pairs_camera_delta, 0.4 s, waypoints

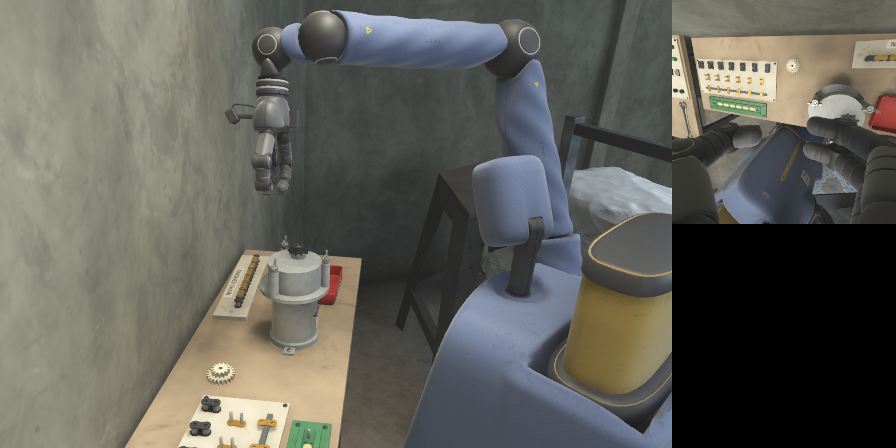R -123 -58 995, -3 100 9, 9 -9 99, 47, tips 0 -36 158, 15 34 160, -15 34 160. Base. Camera 695, 4 -92 -38

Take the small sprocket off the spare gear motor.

position x=+10 y=+17 z=+54 rotation rx=+5.5 ry=+25.2 rz=+5.7 grip=+1 thumb thumb_x=+0 thumb_y=+0 thumb_z=+1 index index_x=+0 index_y=+0 index_z=+0 middle middle_x=+0 middle_y=+0 middle_z=+0 | base forward=+0 left=+0 turn_left=+0.0
